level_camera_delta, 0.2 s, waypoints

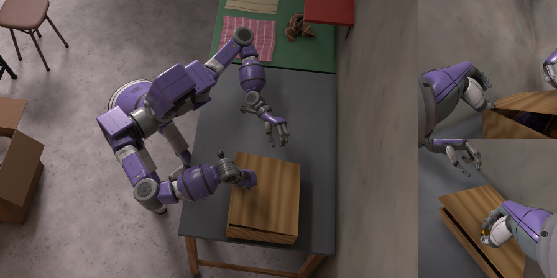R 111 1611 705, -19 98 2, 96 19 21, 16, tips 16 31 124, 25 62 126, 6 63 125, -10 43 55. L 267 1616 889, 15 48 -86, -63 72 30, 30, tips 15 -24 124, 23 -69 126, 6 -70 125, -10 -40 66. Base. Camera 2583, -1 87 49, 100 1 0

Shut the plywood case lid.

R498506500501500498485t501513496i498493498m500494498r500499501 L500500500500500500501t500500500i500500500m500501501r500500500 B500500500
